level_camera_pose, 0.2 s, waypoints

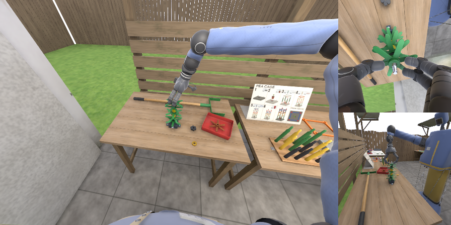R 31 449 580, -31 95 2, -41 -11 -91, 43, tips 0 -35 159, 15 32 160, -15 30 160. Base. Head 1 43. Camera 688, 0 69 73, 100 0 0
R508612395469595502459489409043t500500500i500500500m500500500 B500500500 E500500

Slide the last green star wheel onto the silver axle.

R510607393471596503457490410039t500501499i500500501m500502500 E499500
